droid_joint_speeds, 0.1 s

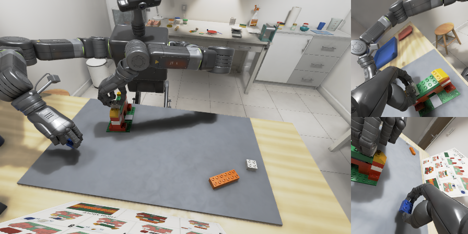R joints 118 41 -100 79 122 -61 -35, 610 -160 72, 0 0 -100, 39 92 0, 27, tips 15 26 124, 24 68 125, 6 68 125, -10 43 56, -22 42 51. L joints 120 25 -88 98 116 -61 -16, 460 -42 125, 0 0 -100, -4 100 0, 26, tips 15 -28 124, 24 -69 125, 6 -69 125, -10 -43 56, -22 -42 51. Torso joints 143. Base. Camera 965 172 525, -74 3 -68, -1 100 5

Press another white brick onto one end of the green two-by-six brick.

[0.00, 0.00, 0.00, 0.00, 0.00, 0.00, 0.00, 0.87, 0.000, 0.000, 0.000, 0.000, 0.000, 0.000, 0.000, 0.000, 0.000, 0.000, 0.000, 0.000, 0.000, 0.000, 0.000, -0.03, -0.01, -0.01, -0.02, -0.02, 0.01, -0.03, 0.88, -0.009, 0.007, 0.009, 0.000, 0.000, 0.000, 0.000, 0.000, 0.000, 0.000, 0.000, 0.000, 0.000, 0.000, 0.000, 0.000, 0.000, 0.000, 0.00]
